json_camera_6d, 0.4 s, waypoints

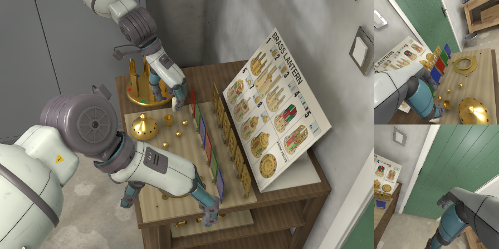R -35 142 779, -2 66 75, 99 11 -7, 119, tips 21 -14 152, 30 130 154, 6 130 155. L -57 -73 1372, -2 66 75, -85 -41 34, 28, tips 21 -25 153, 22 -92 155, 8 -55 93. Base. Camera 1109, 2 -66 -75
{"right": {"position": [-0.035, 0.142, 0.779], "rotation": [0.131, -0.740, 0.660, 0.991, 0.111, -0.072], "gripper": 0.119, "thumb": [0.021, -0.014, 0.152], "index": [0.030, 0.130, 0.154], "middle": [0.006, 0.130, 0.155]}, "left": {"position": [-0.057, -0.073, 1.372], "rotation": [-0.529, 0.635, -0.563, -0.848, -0.409, 0.337], "gripper": 0.028, "thumb": [0.021, -0.025, 0.153], "index": [0.022, -0.092, 0.155], "middle": [0.008, -0.055, 0.093]}, "base": [0.000, 0.000, 0.000]}

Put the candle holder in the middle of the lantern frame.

{"right": {"position": [-0.035, 0.142, 0.779], "rotation": [0.131, -0.740, 0.660, 0.991, 0.111, -0.072], "gripper": 0.119, "thumb": [0.021, -0.014, 0.152], "index": [0.030, 0.130, 0.154], "middle": [0.006, 0.130, 0.155]}, "left": {"position": [-0.059, -0.024, 1.430], "rotation": [-0.532, 0.632, -0.564, -0.847, -0.410, 0.338], "gripper": 0.029, "thumb": [0.022, -0.024, 0.153], "index": [0.022, -0.092, 0.155], "middle": [0.008, -0.055, 0.093]}, "base": [0.000, 0.000, 0.000]}
